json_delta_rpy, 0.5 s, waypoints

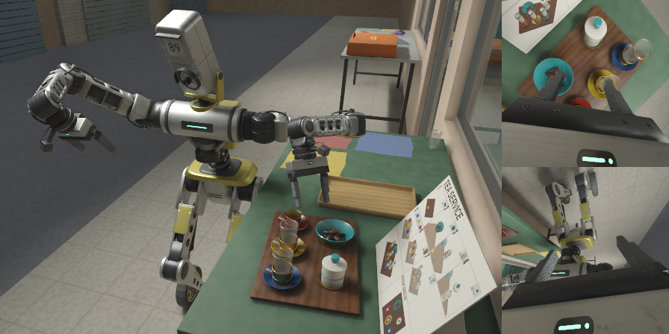R 369 -217 265, -57 17 -81, -10 -98 -14, 110. L 313 440 165, 41 29 -86, 58 -81 0, 75. Base. Camera 1271 555 755, -85 -26 -45, -30 95 0

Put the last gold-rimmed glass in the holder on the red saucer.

{"right": {"position": {"x": 0.2, "y": -0.1, "z": -0.1}}, "left": {"position": {"x": -125.7, "y": 136.8, "z": 2.5}, "rotation": {"roll": 0.9, "pitch": -1.1, "yaw": 20.3}}, "base": {"forward": -0.1, "left": 0.0, "turn_left": 0.0}}
